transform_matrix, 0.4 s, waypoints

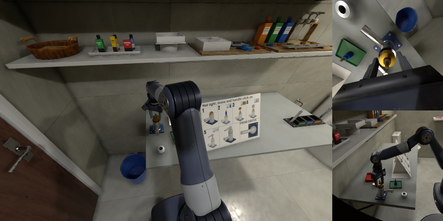R 598 84 120, -1 -1 -100, 52 86 -1, 52. Base. Head -12 40. Camera 24 136 667, 74 -16 -65, -21 -98 0
matrix: -0.856 0.517 -0.009 0.598 0.517 0.856 -0.005 0.084 0.005 -0.009 -1.000 0.120; gripper: 0.052
base: 0.000 0.000 0.000
head: -0.210 0.705

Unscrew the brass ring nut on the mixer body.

matrix: -0.065 0.998 -0.011 0.597 0.998 0.065 -0.001 0.084 -0.001 -0.011 -1.000 0.119
head: -0.212 0.705
